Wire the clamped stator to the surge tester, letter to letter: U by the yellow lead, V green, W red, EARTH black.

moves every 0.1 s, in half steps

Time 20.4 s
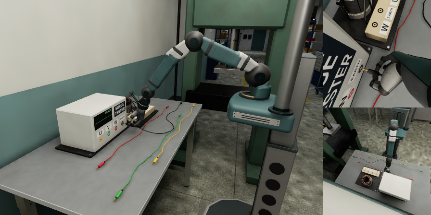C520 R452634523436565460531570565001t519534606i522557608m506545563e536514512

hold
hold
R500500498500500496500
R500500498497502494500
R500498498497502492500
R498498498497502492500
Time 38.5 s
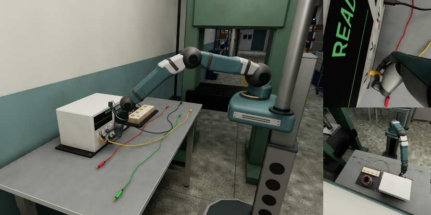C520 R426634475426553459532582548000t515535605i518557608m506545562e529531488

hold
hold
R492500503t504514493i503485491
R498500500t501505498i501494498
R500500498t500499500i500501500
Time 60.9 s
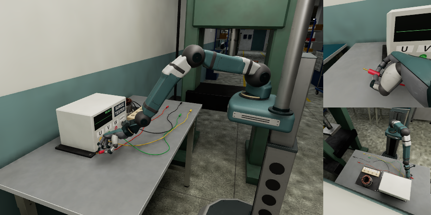C520 R434632450465570438417508556001t518534606i518557608m507544563e531526479

R530456545478526482500t500506497i501493496
R529468548478528482500t501508497i502492496
R529474548478528482500t501509496i502491495
R527480548480528484500t501507497i502492496
R527486550480528484500t501506497i501493496
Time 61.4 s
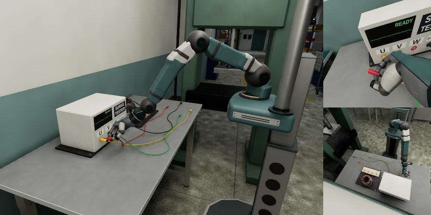C520 R441623462459563434435531570001t518534606i519556608m507545563e535513485

R525490548480528484500t501505498
R525494548480530484500t501504498i500494497
R523498548480530484500
R523502550483530486500
R521504550483530486500
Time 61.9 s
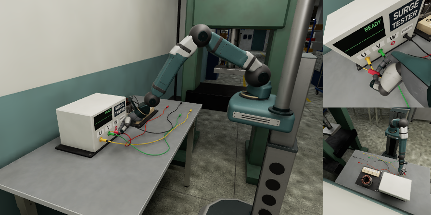C520 R447621474450558436461551577002t518534606i518556608m507545563e538507490

R521508548483532486500
R521514548483532486500
R519516548483532488500
R519518550483532488500
R517522551485532487500
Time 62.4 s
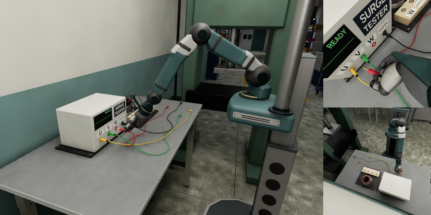C520 R451625486439555443489566574002t519534606i518556608m507545563e538506495

R515526549485532487500
R509526551485534487500
R503526550487532487500
R497524549489530489500
R486522544491524493500
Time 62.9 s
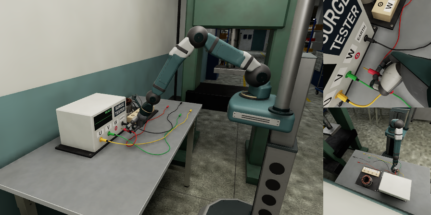C520 R452631499430555454517575564002t519534606i518556608m507545563e536509500

R475518538493520495500t500505498i502493496
R471510529496514496500t500504498i501494496
R474504521t500505498
R485500511500502500500t500506498i501493496
R494500505t500504499i501494497
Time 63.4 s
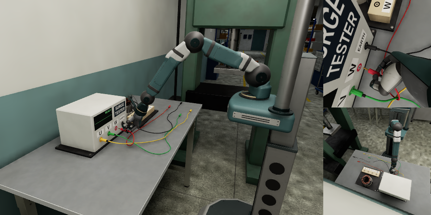C520 R446634505427556460525576560002t519534606i518556608m507545563e534515502

hold
hold
Rt500505498
hold
hold
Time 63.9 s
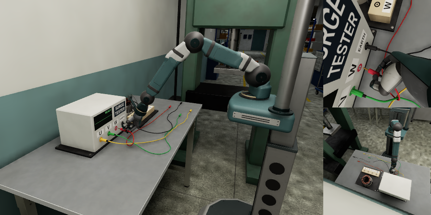C520 R446634505427556460525576560002t518534607i518556608m507545563e534515502

R498498502502494498500
R496498504506490495500
R496498504505486493500
R496498504507486493500
R494498505506488495500
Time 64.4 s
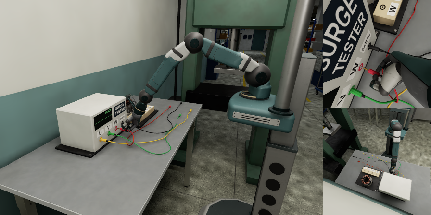C520 R446634506432559456523573564002t518534607i518556608m507545563e534515503

R494498505504492498500
R494498503
R494500503
R494500503
R492500503
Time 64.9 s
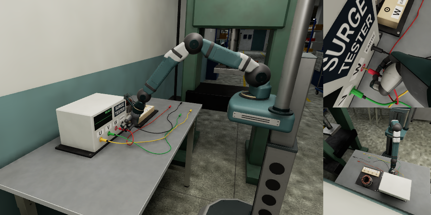C520 R444633507436561455521572567002t518534607i518556608m507545563e533516504

R488500505
R486500505
R490500503
hold
Rt501506497i501492495
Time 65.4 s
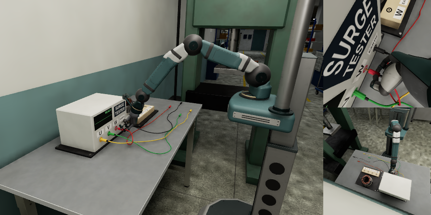C520 R443634507436562455521571567002t518534607i518556608m507545563e533518504

Rt501508497i502491495
R494498501t501510495i502489493
R492498503500500498500t502516492i503484490m500500501
R488498503500502498500t503519490i504482487
R480498504498504496500t503519490i504481487
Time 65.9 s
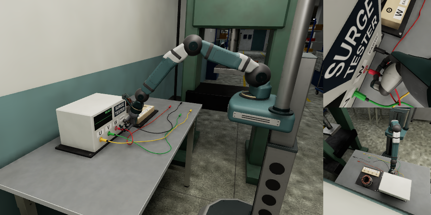C520 R442634508436562455523571566001t517535606i519556608m507545563e533518504

R474496504497506494500i504481486m500500499
R476496506497506494500
R473494509498506496500
Rt504519489i504481487
hold
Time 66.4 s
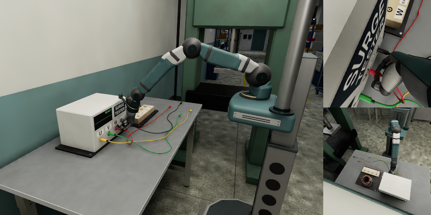C520 R439634509437564457529572563000t515535606i519556608m507545563e531522504

hold
hold
R492496501t503512494i502488493
R498496500t500502499i500498499
R498494498t500498500i499501500
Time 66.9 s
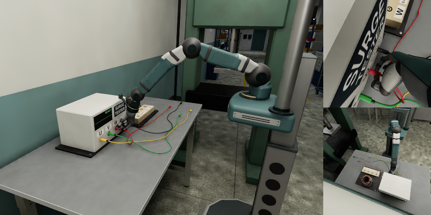C520 R439634508437564457529572563001t515535606i523557609m507545562e531521504

R498494500t500496501i496503498
Rt500493502i498507499m500500502
Rt501492502i498508499m500499506
Rt502497499i498508499m500498507
R500500498t502500499m500499507
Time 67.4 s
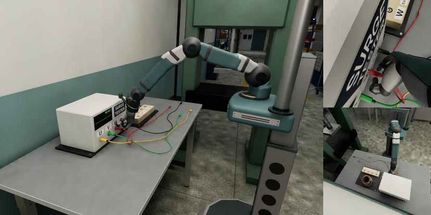C520 R439633509436564457529572563013t516527607i517566608m507544568e532521504

R500500496t502502499m500500506
hold
Ri500498501
R502500502i500497501m500500501
hold
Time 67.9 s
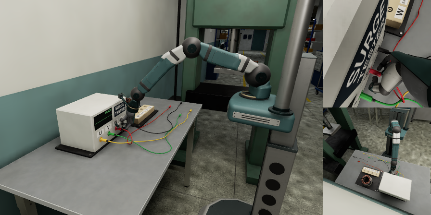C520 R439633508437564456529572563012t517529606i517567608m507544573e532521504

R500500500
R506496499
R520488500
R537476505
R553466509502496500500
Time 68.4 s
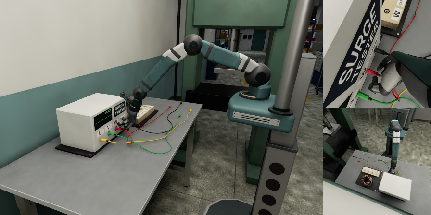C520 R441632508437564456529572563011t517529606i517565608m507543574e533516504

R569466524506490501500
R582472540510484503500
R590482556514480503500t500498500i500503500
R588492562516476502500
R585500566518474502500
